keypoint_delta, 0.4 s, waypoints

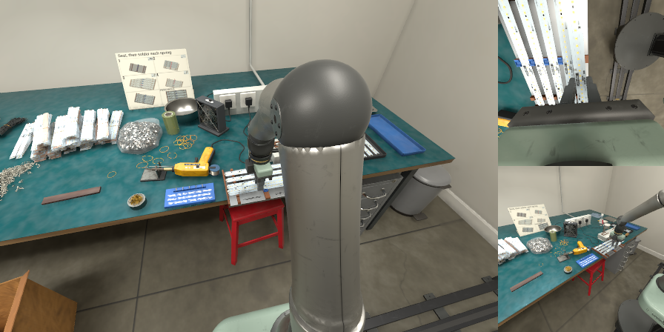R 35 561 487, 1 100 0, 26 0 -97, 20. Base. Camera 640, 0 70 72, 100 0 0

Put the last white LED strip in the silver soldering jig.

R505538499507499481495499519 B500500500
